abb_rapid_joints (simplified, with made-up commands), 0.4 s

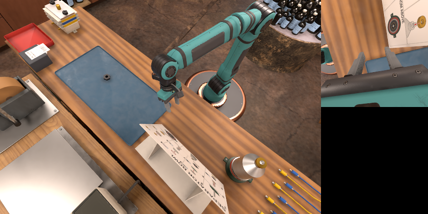R joints -3 2 95 22 88 77, 653 112 152, -9 37 -92, 97 24 0, 52. Base. Camera 961 377 874, -31 -35 -88, -84 53 8
MoveAbsJ [-2.8,1.5,95.5,22.0,87.6,76.8], v10, fine, tool0;
g_MoveTo 51.9;
Set_base [0.0,0.0,0.0];

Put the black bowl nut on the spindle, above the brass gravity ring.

MoveAbsJ [4.9,6.6,90.9,14.4,89.4,63.2], v300, fine, tool0;
Set_base [0.0,-0.1,0.0];
